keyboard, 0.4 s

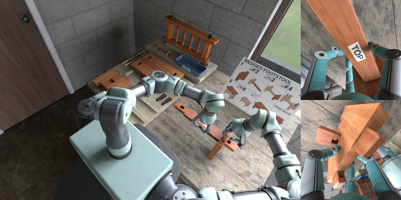R 410 827 456, -25 93 27, -65 -37 67, 17, tips 0 -36 146, 4 4 146, -6 4 146. L 312 886 528, 0 100 3, 69 -2 72, 49, tips 0 53 146, 19 -14 143, -15 -15 143. Base. Camera 1790, 2 78 63, 100 -2 0

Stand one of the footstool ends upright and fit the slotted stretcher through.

R> z10 middle 0 0 1 L> z32 thumb 0 49 3 index 12 -21 3 middle -10 -24 3
